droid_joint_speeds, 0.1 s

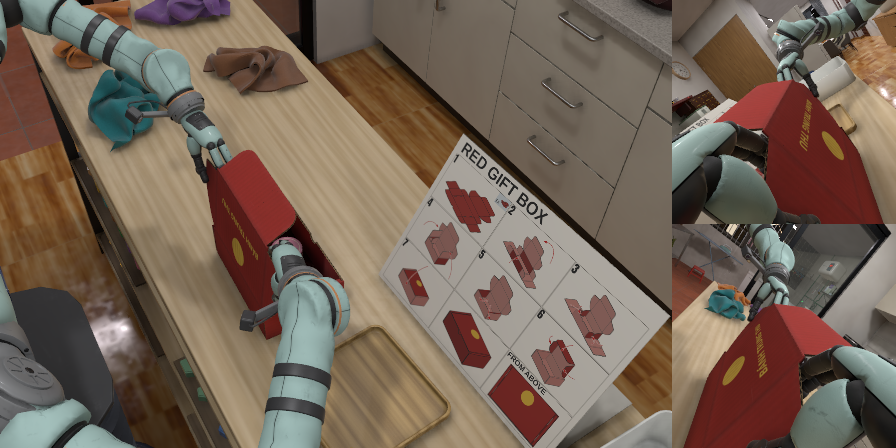R joints 48 64 -31 114 122 -60 -3, 453 -120 1015, -4 41 -91, 39 85 36, 42, tips 14 12 104, 18 67 106, 3 66 106. L joints 98 79 -99 111 -26 34 106, 459 125 1014, -6 -41 -91, -33 87 -36, 40, tips 13 -14 104, 17 -66 105, 4 -66 105. Torso joints 236. Base. Camera 180 -770 1897, 34 59 -74, 87 -50 0

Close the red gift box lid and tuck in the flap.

[0.09, -0.30, 0.06, -0.53, 0.85, -0.68, -0.79, 0.67, 0.003, 0.056, -0.015, 0.000, -0.041, -0.007, 0.000, -0.021, -0.007, -0.30, -0.26, 0.32, -0.55, -0.03, 1.01, -0.93, 0.66, 0.004, -0.044, -0.010, -0.001, 0.028, -0.005, 0.000, 0.019, -0.005, 0.000, 0.000, 0.000, 0.00]
